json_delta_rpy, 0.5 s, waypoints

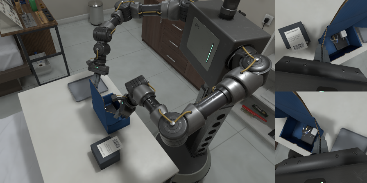R 623 -193 179, 32 38 -87, 77 -64 0, 2. L 559 60 179, 47 -18 -86, -36 -93 0, 2. Base. Camera 680 673 1014, -24 -65 -72, -95 30 5

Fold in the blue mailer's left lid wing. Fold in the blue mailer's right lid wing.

{"right": {"position": {"x": -14.3, "y": 16.7, "z": -0.2}, "rotation": {"roll": 0.5, "pitch": -0.5, "yaw": -21.3}, "grip": 0.00}, "left": {"position": {"x": -4.1, "y": -21.7, "z": -1.1}, "rotation": {"roll": 0.0, "pitch": 0.1, "yaw": 21.1}, "grip": 0.00}}
